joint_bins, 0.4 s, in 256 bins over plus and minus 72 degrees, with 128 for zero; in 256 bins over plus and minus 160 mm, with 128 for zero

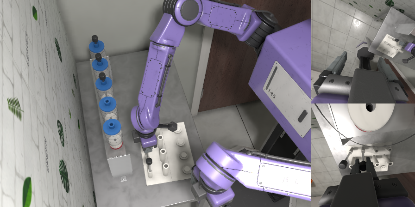R joints 123 18 28 96 -37 -52 68, 514 -169 902, 0 0 -100, -18 -98 0, 20. L joints 147 26 46 93 -12 -97 72, 494 143 1183, 0 0 -100, 0 -100 0, 94. Torso joints 794. Base. Camera 719 317 2020, -24 -48 -85, -90 44 0

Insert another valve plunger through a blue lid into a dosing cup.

144 135 133 129 141 107 128 47 128 128 128 128 128 128 128 255 128 128 128 128
